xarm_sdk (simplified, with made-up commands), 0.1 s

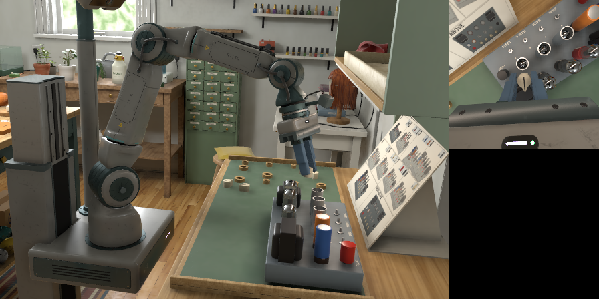R 568 -66 161, 30 -16 -94, -47 -88 0, 23. Base. Camera 545 -1118 496, -16 95 -28, 98 17 4
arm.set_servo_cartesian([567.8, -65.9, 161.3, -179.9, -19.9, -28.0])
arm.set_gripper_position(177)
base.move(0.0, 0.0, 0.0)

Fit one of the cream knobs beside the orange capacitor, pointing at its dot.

arm.set_servo_cartesian([596.0, -116.5, 167.2, -179.6, -20.4, -6.6])
arm.set_gripper_position(3)
